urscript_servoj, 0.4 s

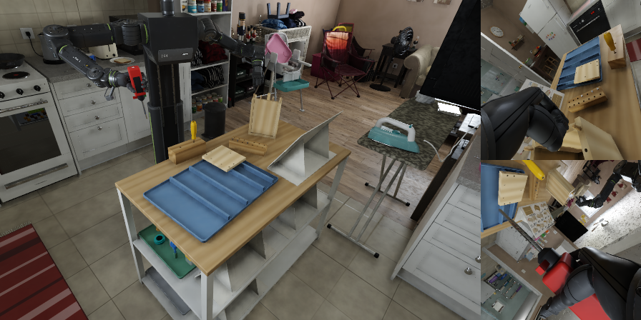R joints 85 91 -104 115 28 27 -39, 515 -300 1236, 99 17 -1, -17 99 0, 30, tips 12 -1 106, 22 45 100, 4 38 100, -12 39 99, -24 48 90. L joints -37 57 37 129 76 -65 -17, 366 366 1094, 4 2 -100, -85 53 -3, 0, tips 20 -37 70, 15 -40 105, 5 -37 64, -8 -34 56, -19 -32 53. Torso joints 892. Base. Camera 1570 -584 1646, -66 49 -57, 55 83 7
servoj([1.4909, 1.5830, -1.8220, 2.0042, 0.4857, 0.4688, -0.6794]) # right
rq_move(159) # right
set_thumb([0.012, -0.001, 0.106]) # right
set_index([0.022, 0.045, 0.100]) # right
set_middle([0.004, 0.038, 0.100]) # right
set_ring([-0.012, 0.039, 0.099]) # right
set_little([-0.024, 0.048, 0.090]) # right
servoj([-0.6416, 1.0013, 0.6476, 2.2432, 1.3238, -1.1303, -0.3036]) # left
rq_move(255) # left
set_thumb([0.020, -0.037, 0.070]) # left
set_index([0.015, -0.040, 0.105]) # left
set_middle([0.005, -0.037, 0.064]) # left
set_ring([-0.008, -0.034, 0.056]) # left
set_little([-0.019, -0.032, 0.053]) # left
set_torso([0.892])
set_base([0.000, 0.000, 0.0000])

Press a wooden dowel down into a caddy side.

servoj([1.4919, 1.5848, -1.8203, 2.0070, 0.4780, 0.4650, -0.6699]) # right
rq_move(207) # right
set_thumb([0.010, 0.023, 0.108]) # right
set_index([0.016, 0.032, 0.093]) # right
set_middle([0.005, 0.031, 0.095]) # right
set_ring([-0.009, 0.032, 0.093]) # right
set_little([-0.020, 0.042, 0.087]) # right
servoj([-0.6512, 0.8325, 0.6880, 2.2023, 1.4315, -1.0322, -0.4528]) # left
set_thumb([0.019, -0.037, 0.068]) # left
set_index([0.014, -0.041, 0.105]) # left
set_middle([0.005, -0.036, 0.062]) # left
set_ring([-0.008, -0.034, 0.055]) # left
set_little([-0.019, -0.032, 0.051]) # left
set_base([0.000, 0.000, -0.0001])
